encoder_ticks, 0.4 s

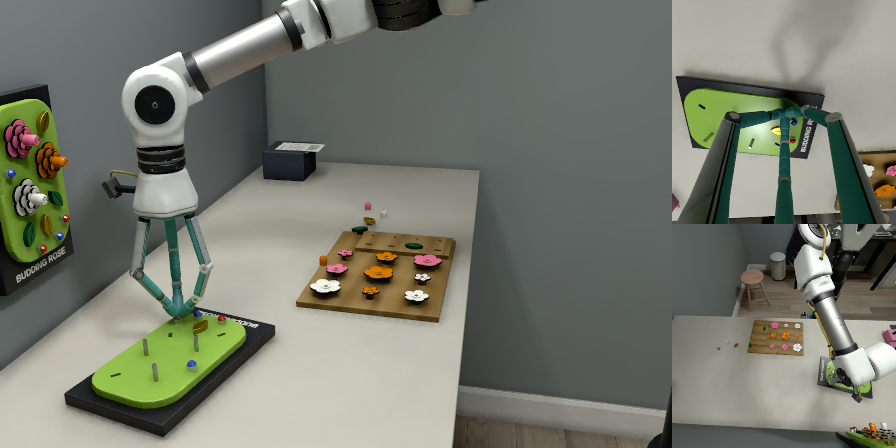R joints 84 13 -114 44 -76 67 -29, 677 -75 831, 0 0 -100, -53 -85 0, 0, tips 0 -3 199, 5 4 199, -4 4 200. Torso joints 424. Base. Camera 243 655 1260, 25 -90 -35, -96 -27 -1
3000,2200,747,2543,1187,2815,1718,0,0,-3,199,5,4,199,-4,4,200,424,0,0,2048

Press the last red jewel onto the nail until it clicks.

2988,2193,747,2526,1187,2810,1709,0,0,5,196,-4,-2,195,6,-3,196,423,0,0,2048
